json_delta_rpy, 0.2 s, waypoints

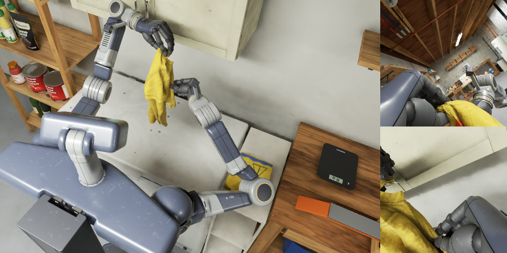R 499 3 451, 7 93 -37, 100 -7 0, 0, tips 15 41 125, 22 51 126, 2 48 125, -13 47 121, -27 49 109. L 507 41 581, -17 -73 -67, 15 65 -75, 0, tips 14 -39 124, 23 -51 126, 3 -53 127, -12 -48 122, -28 -49 109. Base. Camera -224 -374 1211, 59 24 -77, 44 -90 5

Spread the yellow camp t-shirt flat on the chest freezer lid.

{"right": {"position": {"x": 0.0, "y": 0.8, "z": 0.3}, "rotation": {"roll": 0.4, "pitch": -0.1, "yaw": 0.0}, "thumb": {"thumb_x": 4.3, "thumb_y": 33.6, "thumb_z": -16.9}, "index": {"index_x": -3.2, "index_y": -20.9, "index_z": -10.0}, "middle": {"middle_x": 2.6, "middle_y": -8.3, "middle_z": -4.7}, "ring": {"ring_x": 0.0, "ring_y": 0.7, "ring_z": 0.9}, "little": {"little_x": 0.2, "little_y": -0.1, "little_z": -0.1}}, "left": {"position": {"x": -0.3, "y": 0.2, "z": 0.3}, "thumb": {"thumb_x": 4.8, "thumb_y": -32.2, "thumb_z": -15.5}, "index": {"index_x": -5.1, "index_y": 19.5, "index_z": -8.9}, "middle": {"middle_x": 1.9, "middle_y": 11.3, "middle_z": -5.6}, "ring": {"ring_x": 0.1, "ring_y": -0.2, "ring_z": -0.2}, "little": {"little_x": 0.4, "little_y": -0.5, "little_z": 0.0}}, "base": {"forward": -0.1, "left": 0.0, "turn_left": 0.0}}
